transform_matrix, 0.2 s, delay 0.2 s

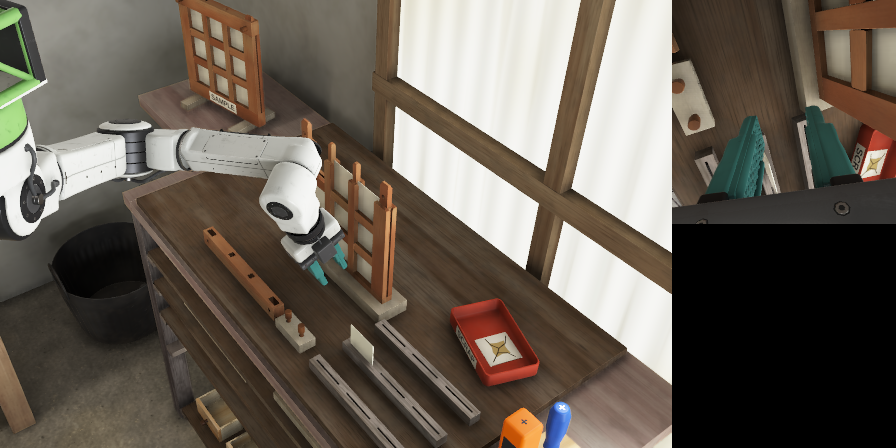R 747 -266 1003, 33 -14 -93, 85 -38 36, 36. Base. Camera -140 -813 1980, 66 39 -64, 51 -86 0
matrix: 0.407 0.852 0.331 0.747 0.914 -0.380 -0.145 -0.266 0.003 0.361 -0.933 1.003; gripper: 0.036
base: 0.000 0.000 0.000

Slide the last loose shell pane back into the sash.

matrix: 0.406 0.911 0.071 0.706 0.914 -0.405 -0.029 -0.343 0.003 0.077 -0.997 0.979
